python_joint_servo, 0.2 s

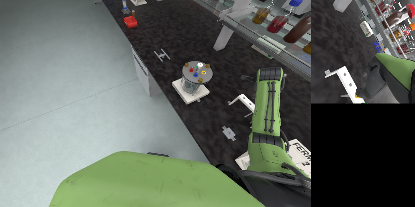R joints 28 34 80 -84 20, 555 -506 1041, -20 -26 -95, 81 -59 -1, 21, tips 15 21 124, 15 72 125, 7 43 74, -10 40 66. Torso joints 851. Base. Camera 115 8 1589, 48 6 -87, 13 -99 0
arm.servo_j([0.489, 0.597, 1.392, -1.458, 0.348])
arm.gripper.move(0.021)
arm.move_thumb(0.015, 0.021, 0.124)
arm.move_index(0.015, 0.072, 0.125)
arm.move_middle(0.007, 0.043, 0.074)
arm.move_ring(-0.010, 0.040, 0.066)
torso.move(0.851)
base.move(0.000, 0.000, 0.000)

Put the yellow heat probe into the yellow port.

arm.servo_j([0.478, 0.659, 1.309, -1.444, 0.461])
arm.gripper.move(0.022)
arm.move_index(0.015, 0.073, 0.125)
